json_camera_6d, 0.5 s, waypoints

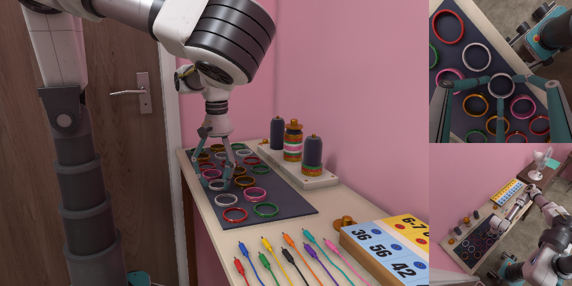R 14 112 888, 4 95 32, -54 -25 80, 53, tips 0 -31 199, 29 17 199, -29 16 199. Base. Camera 416, -4 -95 -32
{"arm": {"position": [0.014, 0.112, 0.888], "rotation": [-0.839, 0.204, -0.505, -0.543, -0.252, 0.801], "gripper": 0.053, "thumb": [0.000, -0.031, 0.199], "index": [0.029, 0.017, 0.199], "middle": [-0.029, 0.016, 0.199]}, "base": [0.000, 0.000, 0.000]}

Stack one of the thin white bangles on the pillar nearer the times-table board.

{"arm": {"position": [0.166, -0.002, 0.875], "rotation": [-0.855, 0.195, -0.481, -0.518, -0.258, 0.815], "gripper": 0.038, "thumb": [0.000, -0.019, 0.197], "index": [0.013, 0.008, 0.195], "middle": [-0.014, 0.007, 0.195]}, "base": [0.000, 0.000, 0.000]}
